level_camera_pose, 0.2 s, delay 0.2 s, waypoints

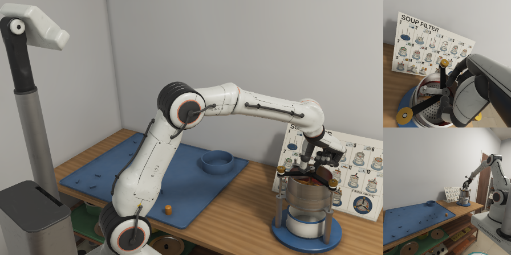R 383 775 1271, -13 99 9, 82 5 58, 15, tips 25 39 155, 26 90 157, 9 63 93, -15 59 83, -31 58 75. Base. Camera 1036, -2 42 91, 100 4 0
R596694568487599509582505558015t500500500i500500500m500500500r500500500l500500500 B500500500

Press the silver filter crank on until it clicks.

R596693568488599508581505558014t499502500i498502499m500500511r500499508l500498506 B500499500
